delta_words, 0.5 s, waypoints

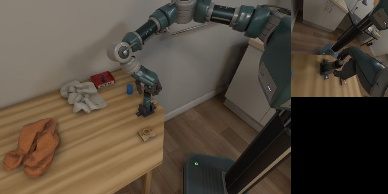R 28 540 573, 0 100 -1, 100 0 0, 39, tips 15 20 125, 24 74 125, 7 73 125, -10 40 66, -21 39 59. Base. Camera 1469, 3 71 71, 100 -4 0

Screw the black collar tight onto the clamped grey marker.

R away 1 tipaway 1 ccw 64 tipleft 1 open 1t500500500i500500500m500501500l500500500 B500500500
